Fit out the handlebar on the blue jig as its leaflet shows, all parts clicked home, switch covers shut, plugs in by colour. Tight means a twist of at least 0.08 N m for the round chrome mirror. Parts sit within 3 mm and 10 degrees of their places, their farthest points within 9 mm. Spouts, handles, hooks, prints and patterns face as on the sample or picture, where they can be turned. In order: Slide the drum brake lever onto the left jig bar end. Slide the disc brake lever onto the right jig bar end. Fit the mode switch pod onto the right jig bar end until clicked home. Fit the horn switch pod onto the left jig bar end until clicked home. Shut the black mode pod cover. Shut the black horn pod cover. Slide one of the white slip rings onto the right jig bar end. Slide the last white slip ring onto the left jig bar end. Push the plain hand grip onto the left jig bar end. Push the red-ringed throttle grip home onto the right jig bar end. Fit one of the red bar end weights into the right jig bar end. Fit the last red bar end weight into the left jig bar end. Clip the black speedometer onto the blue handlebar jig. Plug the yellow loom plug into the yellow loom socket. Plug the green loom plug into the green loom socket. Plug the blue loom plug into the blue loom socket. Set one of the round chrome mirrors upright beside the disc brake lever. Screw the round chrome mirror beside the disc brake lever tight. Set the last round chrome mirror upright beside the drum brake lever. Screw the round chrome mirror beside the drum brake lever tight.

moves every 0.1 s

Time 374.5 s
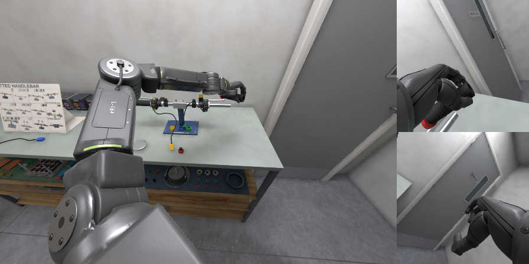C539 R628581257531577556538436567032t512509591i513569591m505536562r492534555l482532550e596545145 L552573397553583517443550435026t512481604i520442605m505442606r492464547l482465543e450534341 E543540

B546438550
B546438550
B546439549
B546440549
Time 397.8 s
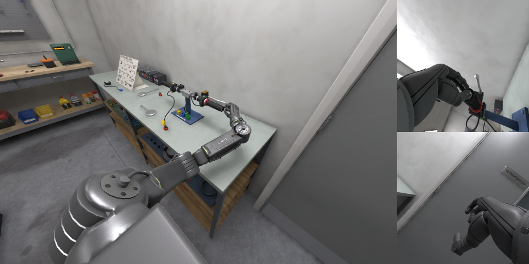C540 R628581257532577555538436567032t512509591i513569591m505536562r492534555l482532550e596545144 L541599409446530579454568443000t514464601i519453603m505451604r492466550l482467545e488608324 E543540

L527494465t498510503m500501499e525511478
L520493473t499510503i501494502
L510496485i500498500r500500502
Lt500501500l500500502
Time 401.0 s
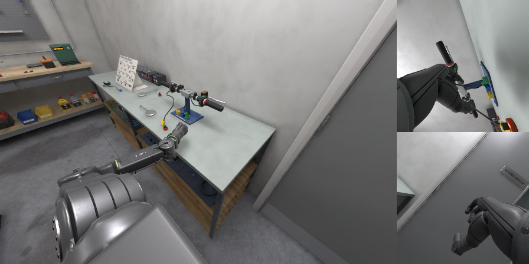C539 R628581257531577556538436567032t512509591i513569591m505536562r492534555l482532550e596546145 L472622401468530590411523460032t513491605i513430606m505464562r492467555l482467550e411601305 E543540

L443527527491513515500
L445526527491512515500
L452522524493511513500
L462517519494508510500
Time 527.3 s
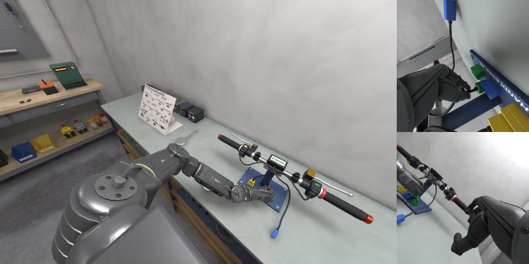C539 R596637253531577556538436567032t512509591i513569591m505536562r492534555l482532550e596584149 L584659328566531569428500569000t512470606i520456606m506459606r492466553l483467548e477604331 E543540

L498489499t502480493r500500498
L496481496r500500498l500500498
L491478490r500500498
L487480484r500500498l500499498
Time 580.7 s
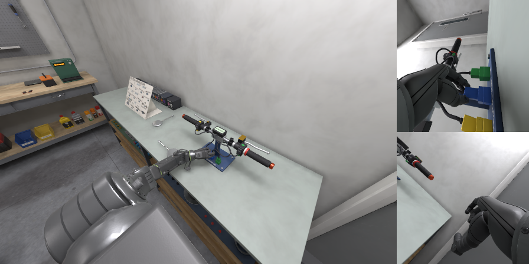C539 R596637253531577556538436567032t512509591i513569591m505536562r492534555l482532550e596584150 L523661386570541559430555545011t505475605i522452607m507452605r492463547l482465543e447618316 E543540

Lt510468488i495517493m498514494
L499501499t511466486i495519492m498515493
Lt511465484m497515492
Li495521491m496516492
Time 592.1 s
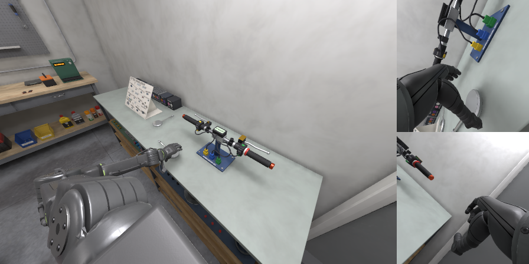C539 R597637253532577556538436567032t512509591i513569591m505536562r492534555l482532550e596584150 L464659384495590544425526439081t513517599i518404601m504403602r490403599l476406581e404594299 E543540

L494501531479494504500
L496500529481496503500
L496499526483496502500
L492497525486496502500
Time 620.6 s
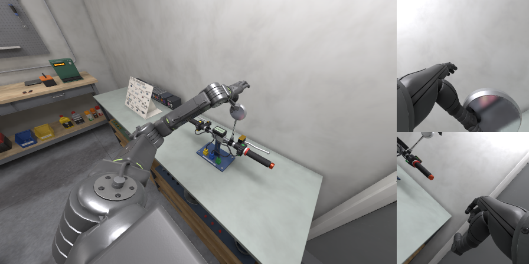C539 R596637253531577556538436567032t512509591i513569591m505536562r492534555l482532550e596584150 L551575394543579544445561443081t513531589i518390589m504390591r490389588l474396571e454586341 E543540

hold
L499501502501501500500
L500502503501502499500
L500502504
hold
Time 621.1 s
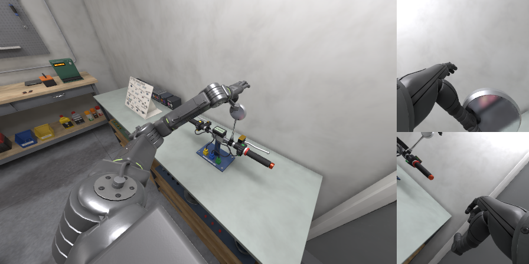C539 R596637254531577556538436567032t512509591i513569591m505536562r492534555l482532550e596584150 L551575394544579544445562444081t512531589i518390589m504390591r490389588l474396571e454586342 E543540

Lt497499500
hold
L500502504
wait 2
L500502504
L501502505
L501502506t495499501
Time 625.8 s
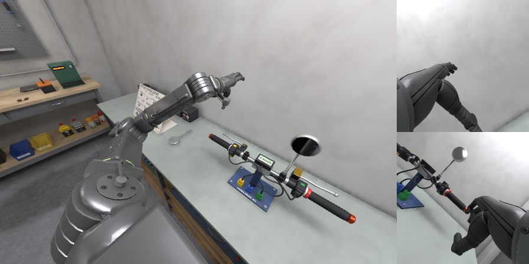C540 R596637253532577555538436567032t512509591i513569591m505536562r492534555l482532550e598584146 L538562379544578544444562445081t513531589i518390589m504390591r490389588l474396571e443579337 E543540

L501499497 B506549499
B505542500
B504534500
B503526500
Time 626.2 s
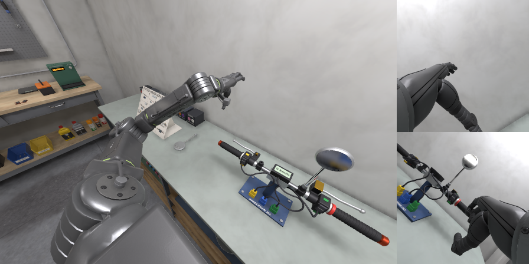C540 R597637253532577555538436567032t512509591i513569591m505536562r492534555l482532550e598584147 L538562379544578544444562445081t513531589i518390589m504390591r490389588l474396571e442579337 E543540

B502516500
B501507500
hold
hold
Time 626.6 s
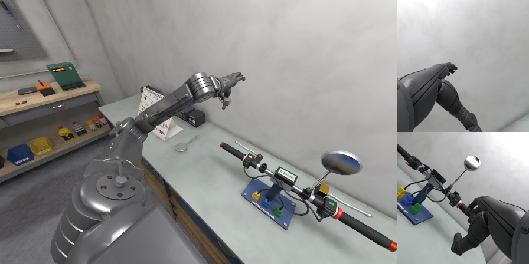C540 R597637253532577556538436567032t512509591i513569591m505536562r492534555l482532550e596584149 L538562379544578544444562445081t513531589i518390589m504390591r490389588l474396571e441579339 E543540

hold
hold
hold
L489512504497495499500t500495505i500506505m500506505r500506505l502505506
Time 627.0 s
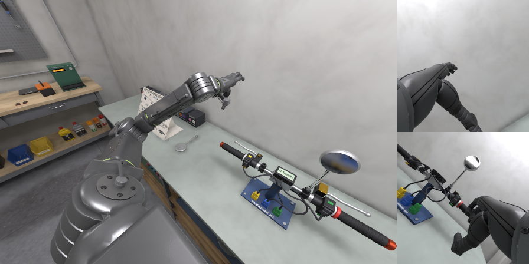C539 R596637253531577556538436567032t512509591i513569591m505536562r492534555l482532550e596584149 L538562380544578544444562445081t513531589i518390590m504390592r490389588l474396571e440579339 E543540

L481525507494489498500t500490509i500511509m500512509r500511509l502510510
L473538511492483498500t500489508i500512509m500513509r500512509
L468545513490480498500t500492505i500505504m500506504r500506504l500505504
L465549515489479498500t500495503i500505503m500504502r500505503l500502501
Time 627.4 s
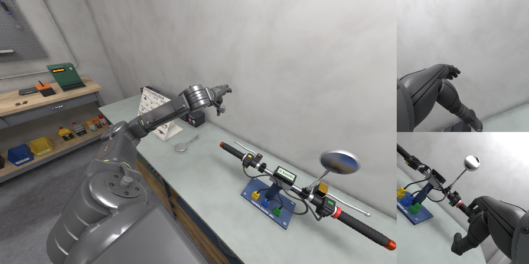C539 R596637253531577556538436567032t512509591i513569591m505536562r492534555l482532550e596584149 L529575384538582543458557430081t513520598i518401598m504402600r490401597l476406581e434581337 E543540

L464550516489478497500i500501500m500501500
L464550516489478497500t500498500i500508503m500505502
L464550516489478497500t500506496i500501501m500501501
L463550516489478498500t500501500e489506491
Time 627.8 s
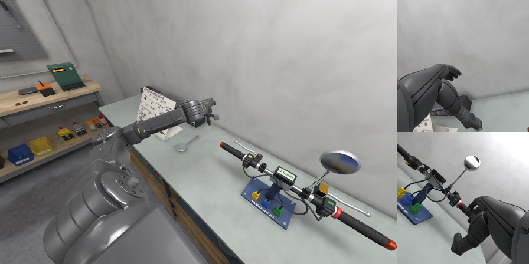C539 R596637253531577556538436567032t512509591i513569591m505536562r492534555l482532550e596584149 L517592390530586541479548415081t513521598i518405601m504405602r490403598l476406581e428584332 E543540

L464550516489478498500t500491503i500501500m500502500e492507492
L464550516489477498500t501474507i500511503m500507501e495509493
L464550516489477498500t500499500i500499500m500499500
L463551516489477498500
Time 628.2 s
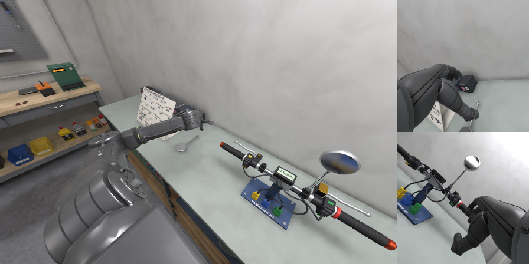C539 R596637253531577556538436567032t512509591i513569591m505536562r492534555l482532550e596584149 L505609396523590536504536407081t513509602i518408602m504407602r490403598l476406581e426586330 E543540

L464550516489478498500
L463550516489478498500
L464550516489478497500t500502499
L463550516489478497500
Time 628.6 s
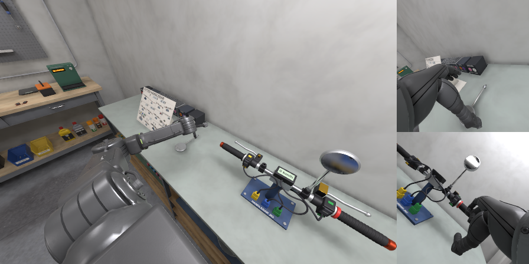C539 R596637253531577556538436567032t512509591i513569591m505536562r492534555l482532550e596584149 L493627401517594529529523407081t513517600i518404601m504404602r490403598l476406581e426592328 E543540

L464550516489478497500
L464550517489478498500
L464550517489478498500e518517500
L464549517490478498500e520515501
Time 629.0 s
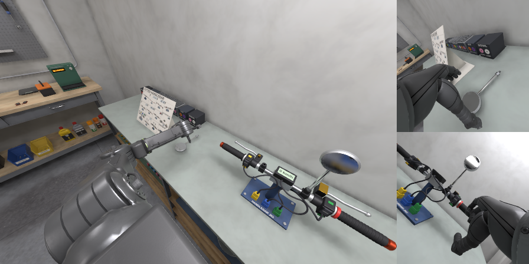C539 R596637253531577556538436567032t512509591i513569591m505536562r492534555l482532550e596584149 L481644407514597520552510415081t513517599i518404601m504404602r490403598l476406581e431598326 E543540

L465548516490479498500
L470541513491482498500
L476533510493485498500
L485520506496491499500
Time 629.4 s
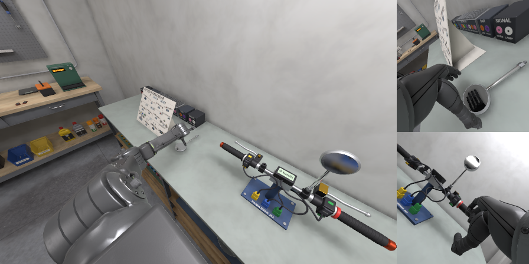C539 R596637253531577556538436567032t512509591i513569591m505536562r492534555l482532550e596584149 L471658412513598512568500427081t513517599i518404601m504404602r490403598l476406581e438602327 E543540

hold
hold
hold
L500499499
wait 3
L500499499
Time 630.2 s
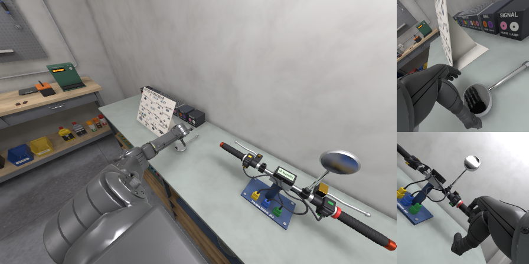C539 R596637253531577556538436567032t512509591i513569591m505536562r492534555l482532550e596584149 L470659412512598512570500428081t513517599i518404601m504404602r490403598l476406581e440603327 E543540

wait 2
L500510500
L500521501500499500500
L500528501
L500528501
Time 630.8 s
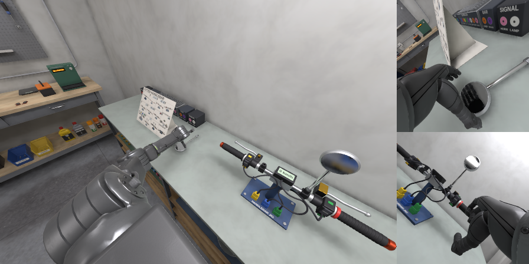C539 R596637253531577556538436567032t512509591i513569591m505536562r492534555l482532550e596584149 L470665413512599512570500429081t513517599i518404601m504404602r490403598l476406581e443605327 E543540

L501525502
L501522501
L501515500
hold
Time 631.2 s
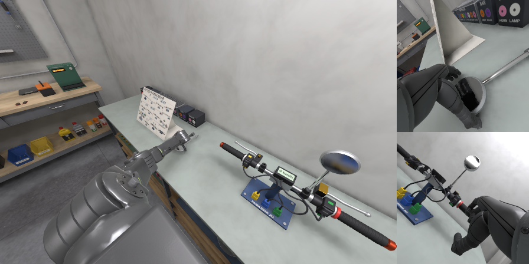C539 R596637253531577556538436567032t512509591i513569591m505536562r492534555l482532550e596584149 L471673414512599512570500429081t513517599i518404601m504404602r490403598l476406581e448607327 E543540

L500502499
Lt500498502i500505503m500503502r500503502l500503503
Lt500496503i500507504m500505503r500505503l500505505
Li500508504m500506503r500505503
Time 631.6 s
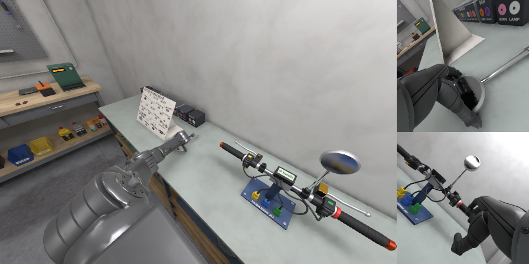C539 R596637253531577556538436567032t512509591i513569591m505536562r492534555l482532550e596584149 L471674414512598512570500429081t513516601i518408603m504406604r490406600l476408583e448608327 E543540

Lt500493503i500507503m500506502r500506502l500505503
Lt500493503m500506501r500506501l500505503
Lt500494502i500505500l500504502
Lt500501500i500504500m499505500r500505500l500505502
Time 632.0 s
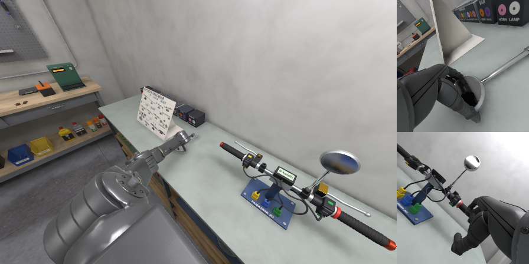C539 R596637253531577556538436567032t512509591i513569591m505536562r492534555l482532550e596584149 L471673414512598512570500429081t513509604i518415605m504413605r490413602l477416588e448608327 E543540

Lt500501500i500499500m499505500r500505500l500505502
Lm500505500r500505500l500505502
Lm500506500r500505500l500505501
Lm500501500r500505500l500505501
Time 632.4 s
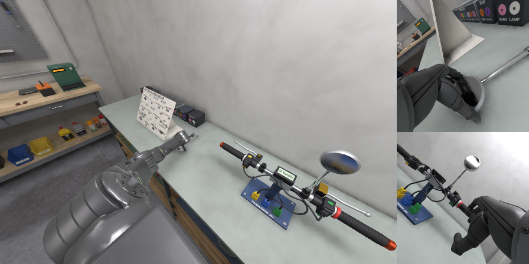C539 R596637253531577556538436567032t512509591i513569591m505536562r492534555l482532550e596584149 L471673414512599512570500429081t513511603i518413605m503416605r490419602l477426592e448608327 E543540

Lt500487503i500506502m500503501r500501500l499494498
Lt500474504i500513503m500506501
Lt501464503i499518503m500510501
Lt501466502m500512500
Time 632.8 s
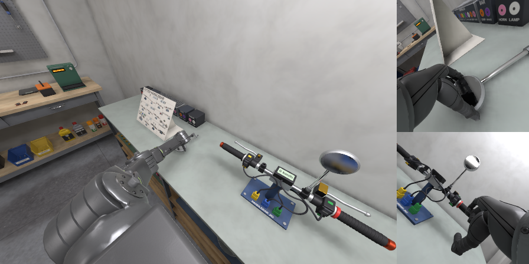C539 R596637253531577556538436567032t512509591i513569591m505536562r492534555l482532550e596584149 L471673414512598512570500429078t513507604i518415606m503416605r490420602l476421590e448608327 E543540

Lt501465502i499521502m500514500r500503500l500501500
Lm501515499
Lm501514499r500506501
hold
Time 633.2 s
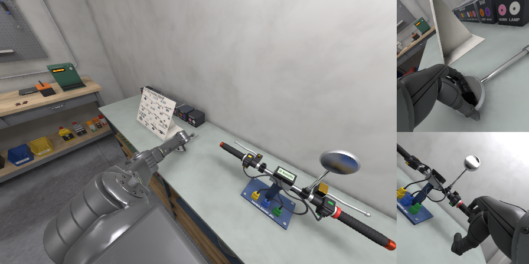C539 R596637253531577556538436567032t512509591i513569591m505536562r492534555l482532550e596584149 L471673414513598512570500429078t513508604i518417606m503417605r490422602l476422590e448608327 E543540

hold
L500491499
L500482499
L500475500
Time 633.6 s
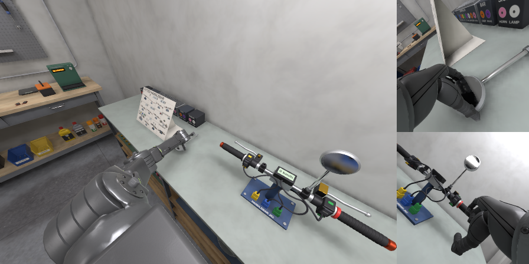C540 R596637253531577556538436567032t512509591i513569591m505536562r492534555l482532550e596584149 L471670413512599512570500429078t513508604i518417606m503418605r489422603l476422590e447607327 E543540

L499474499
L499481499
L500489499
hold
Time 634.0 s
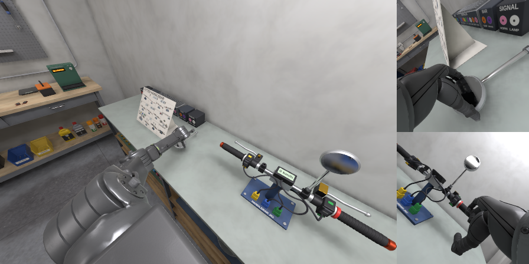C539 R596637253531577556538436567032t512509591i513569591m505536562r492534555l482532550e596584149 L471665414512599512570500429078t513508604i518417606m503418605r489422603l476422590e444605327 E543540

Lt499464502i499518502r500503500
hold
hold
L506489494502506501500
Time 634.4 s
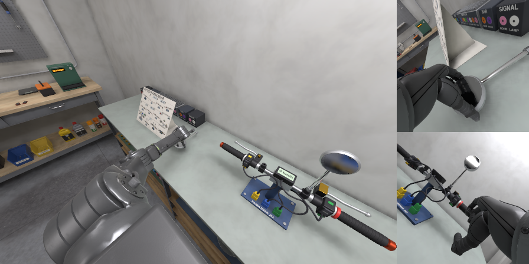C540 R596637253531577556538436567032t512509591i513569591m505536562r492534555l482532550e596584149 L471665414512599512570500429078t512508604i518417606m503418605r489422602l476422590e444605327 E543540

L513478489504512503500e480493497
L520468484506517504500e472490496
L524463481508520505500e471486496
L526461479508522505500
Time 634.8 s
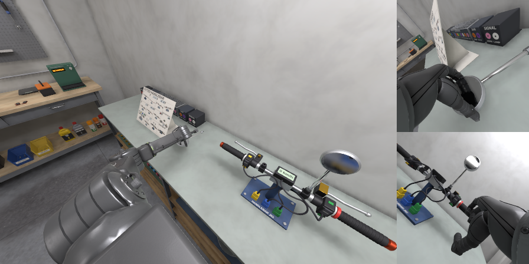C540 R596637253532577556538436567032t512509591i513569591m505536562r492534555l482532550e596584149 L477655409510598517555509417078t512508604i518417606m503418605r489422602l476422590e436603326 E543540

L527460479508523505500
L527460479508523505500
L527460479508523505500
L527460479508523505500
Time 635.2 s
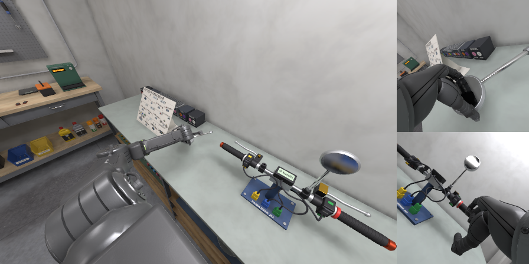C539 R596637253531577556538436567032t512509591i513569591m505536562r492534555l482532550e596584149 L486642403510597524531520407078t512508604i518417606m503418605r489422602l476422590e428597325 E543540

L527460479509523506500
L527461480509523506500
L527462479509522506500
L527463479510522507500
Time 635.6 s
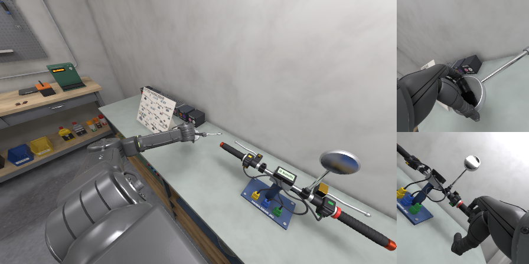C539 R596637253531577556538436567032t512509591i513569591m505536562r492534555l482532550e596584149 L495629396510594532505531405078t512508604i518417606m503418605r489422602l476422590e424590326 E543540

L527464479511521507500
L527465479511521507500t501465502r501503500
L527467479511521507500
L526468479512520508500
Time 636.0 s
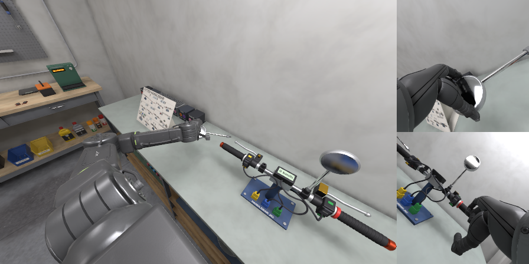C539 R596637253531577556538436567032t512509591i513569591m505536562r492534555l482532550e596584149 L504618390511590541479543412078t513508604i518417606m503418605r490422602l476422590e422585328 E543540

L526469478512520508500e500488505
L526469478512520508500e501490505
L526470478512520508500e502491505
L527471479513519508500e504496505
